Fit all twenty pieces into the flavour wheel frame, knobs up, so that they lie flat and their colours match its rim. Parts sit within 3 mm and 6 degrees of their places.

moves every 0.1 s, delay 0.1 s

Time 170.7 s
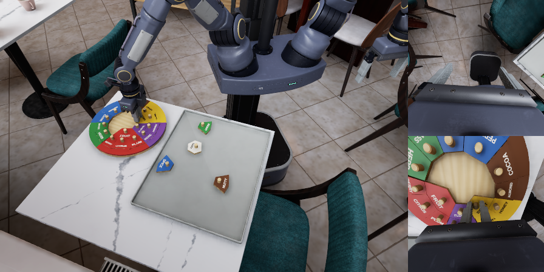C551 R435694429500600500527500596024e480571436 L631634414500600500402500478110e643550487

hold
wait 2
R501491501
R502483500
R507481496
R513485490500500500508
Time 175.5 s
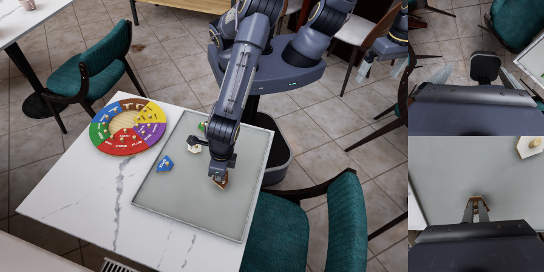C551 R510686362500600500522500597011e533576416 L632634414500600500402500478110e643550487

R465488530500479500500
R457494538500474500500
R454497540500472500500
R453499541500471500500
R453500541500471500500
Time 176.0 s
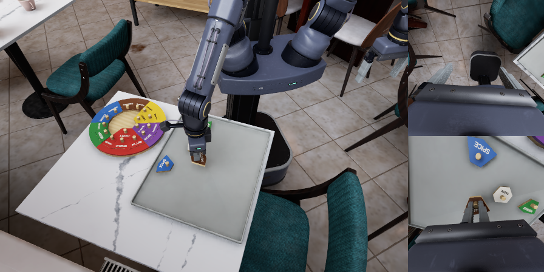C551 R491683378500600499482501598011e518567424 L631634414500600500402500478110e643550487

R452500542500471500500
R453499541501471500500
R453499541501471501500
R454499540500471501500
R454499541500471500500
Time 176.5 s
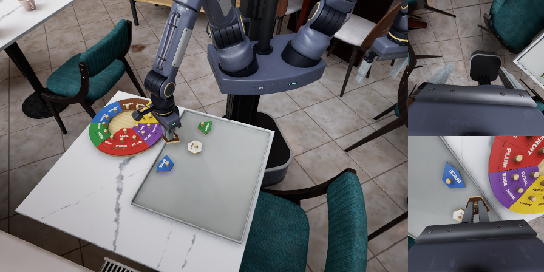C551 R463684402500600500430500572011e494562438 L631634414500600500402500478110e643550487

R454499540500471500500
R453499541500471500500
R453499541500472500500
R456499538500473501500
R459500536500474501500
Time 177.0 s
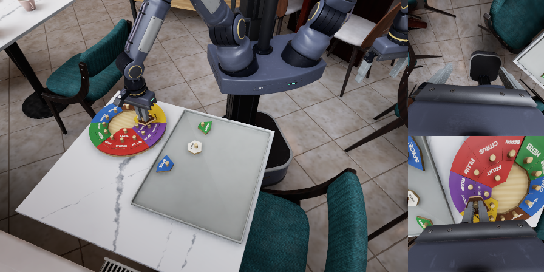C551 R439684423500600500404500529011e480563449 L631634414500600500402500478110e643550487

R465501531500478501500
R474503524500483500500
R483508516500489500500
R491513509500494500500
R497512504
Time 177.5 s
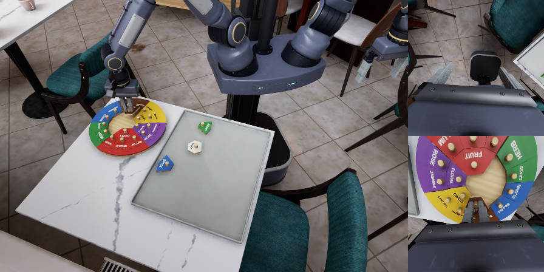C551 R427687434500600500400500501011e472567451 L631634414500600500402500478110e643550487

R499510502500499501500
hold
R501501501
hold
hold
hold
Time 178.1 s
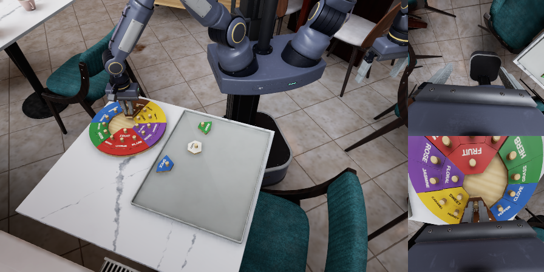C551 R426690434500600500400500501011e471569450 L631634414500600500402500478110e643550487

hold
R500500502
R500502502
R501504501
R501505501
R501505502
R501504502
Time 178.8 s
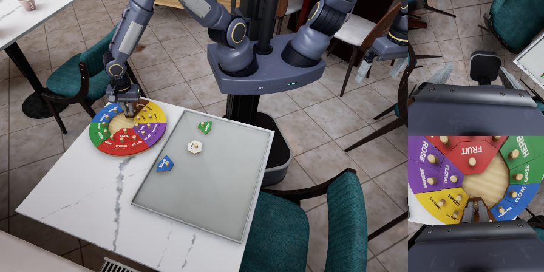C551 R426693435500600500400500501011e470570450 L631634414500600500402500478110e643550487

hold
R501500501
hold
hold
hold
R501499501500500500513
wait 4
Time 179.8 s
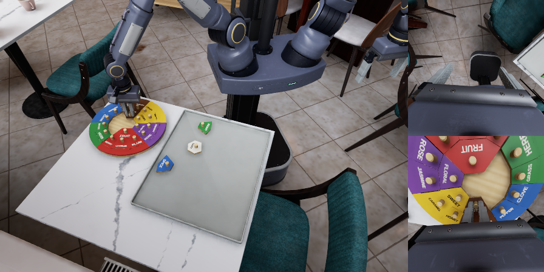C551 R427693435500600500400500501011e469571450 L631634414500600500402500478110e643550487

hold
hold
hold
R500492501
R501484500
R506481495
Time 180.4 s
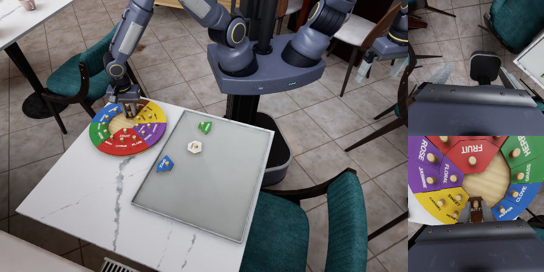C551 R427690434500600500400500501024e471569451 L631634414500600500402500478110e643550487

R511485488500500500508
R519491475
R526497465
R531499459
R533499458
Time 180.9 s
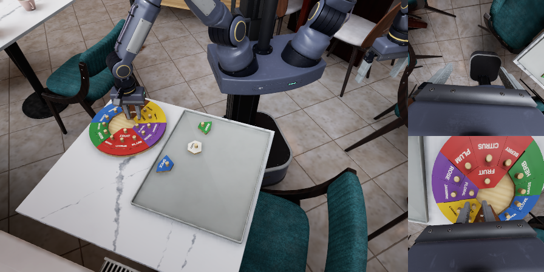C551 R437686420500600500400500501032e477566447 L631634414500600500402500478110e643550487

R533499458
R532499457e517503479
R531499458e517505478
R533499457
R532499459
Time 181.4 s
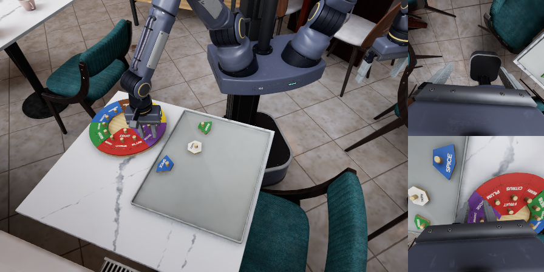C551 R454686397500600500400500501032e486568436 L631634414500600500402500478110e643550487

R530499461
R526499464
R523500470
R517502478
R512504486
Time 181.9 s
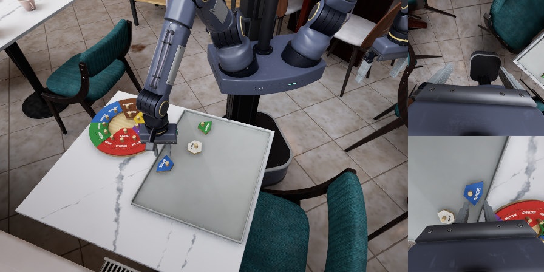C551 R466687379500600500400500501032e493572427 L631634414500600500402500478110e643550487

R506504493
R503503497
hold
hold
hold
R500505500
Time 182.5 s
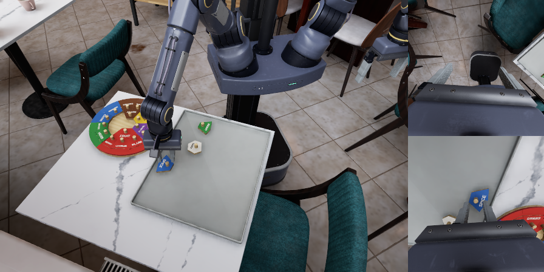C551 R468689377500600500400500501032e493573425 L631634414500600500402500478110e643550487

R500512499
R500514499
R500511500
R500506501
R500503501500500500476
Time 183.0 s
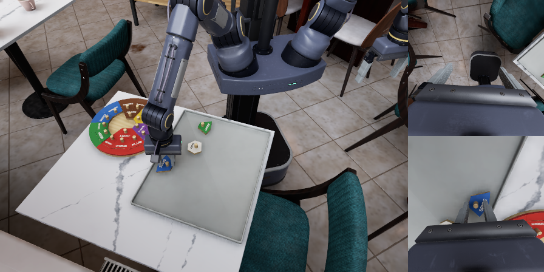C551 R468694376500600500400500501032e492577422 L631634414500600500402500478110e643550487

R500501501
R501501501
R501500501
hold
hold
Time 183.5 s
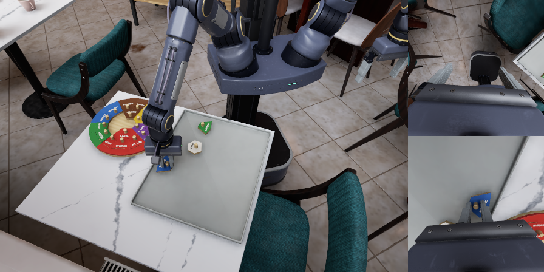C551 R468695376500600500400500501012e492577422 L631634414500600500402500478110e643550487

hold
hold
R500499501499500500496
R500499501499500500504
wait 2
R500492501
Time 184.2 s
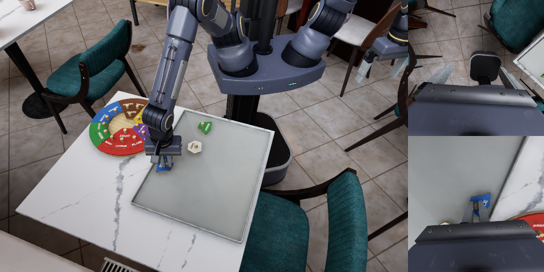C551 R468695376500600499400500501011e492577422 L631634414500600500402500478110e643550487

R499483502
R494476508500501500500
R488474515501502500500
R478479524501502500500
R470487531500503500500
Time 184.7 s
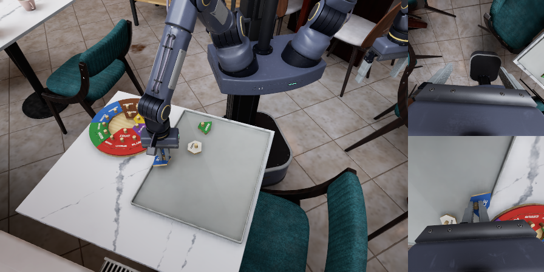C551 R464685380500600500400500502011e491570429 L631634414500600500402500478110e643550487

R467495535500504500500
R467498536500504500500
R466499537500503500500
R466499536500503500500
R465500537500504500500
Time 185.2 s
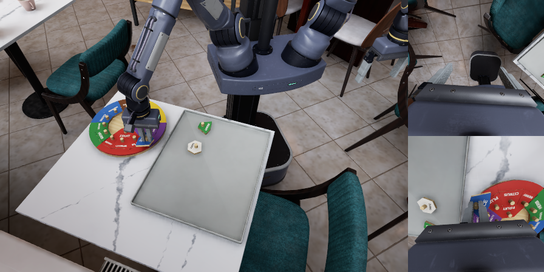C551 R448684397500600500400500508011e484568437 L631634414500600500402500478110e643550487

R466499536500504500500
R466499536500504500500
R466499536500504501500
R467499536500504501500
R470499533500503500500
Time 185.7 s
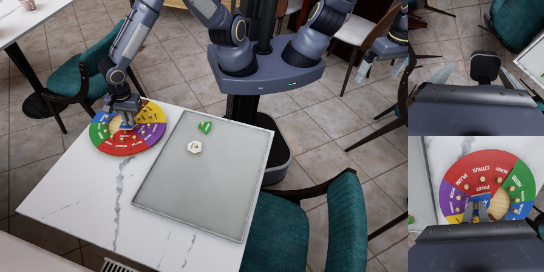C551 R430684416500600500401500515011e476568444 L631634414500600500402500478110e643550487

R475500527500502500500
R481503521500502500500
R488508514
R493513509
R497512504
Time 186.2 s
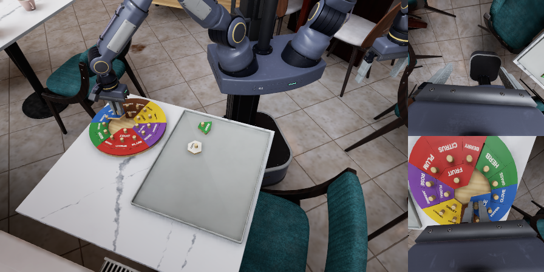C551 R418687429500600500402501519011e469573447 L631634414500600500402500478110e643550487

R500509502
R501505501
hold
hold
hold
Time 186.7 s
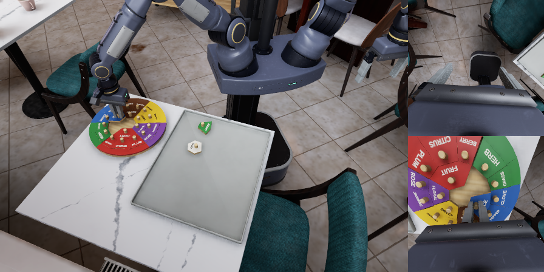C551 R417690429500600500402500519011e468574446 L631634414500600500402500478110e643550487

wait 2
R500500501
R500501501
R500503501
R501504502
R500505502
R500504502
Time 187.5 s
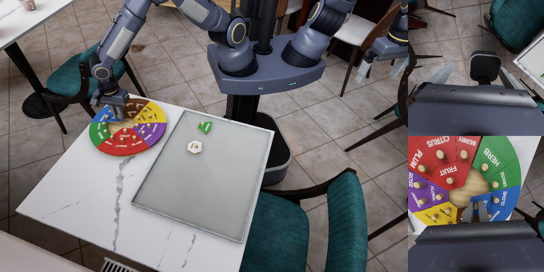C551 R417692429500600500402500519011e467575446 L631634414500600500402500478110e643550487

R500503502
hold
R500500501
hold
hold
R500499501500501501513
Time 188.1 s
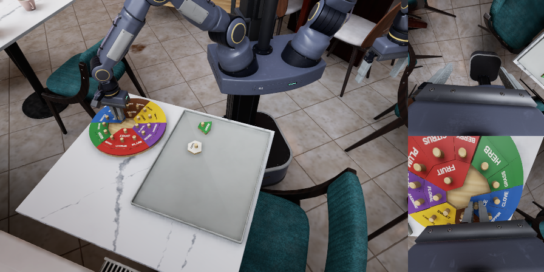C551 R417693430500600500402500519011e466576446 L631634414500600500402500478110e643550487

hold
R501499501500500500500
hold
hold
hold
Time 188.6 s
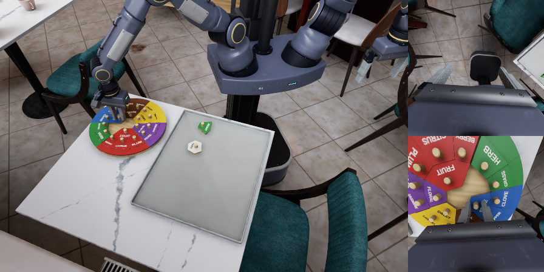C551 R417694430500600500402500520024e466576446 L631634414500600500402500478110e643550487

hold
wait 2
R500491501
R502483501
R509481501
R518485500500500500508
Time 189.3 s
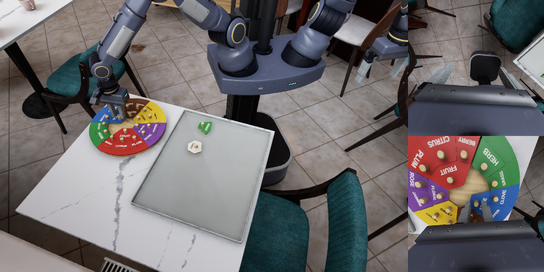C551 R418689430500600500402500520024e469573447 L631634414500600500402500478110e643550487

R532491498
R544496498
R550499497
R552499497
R554499497e523484502
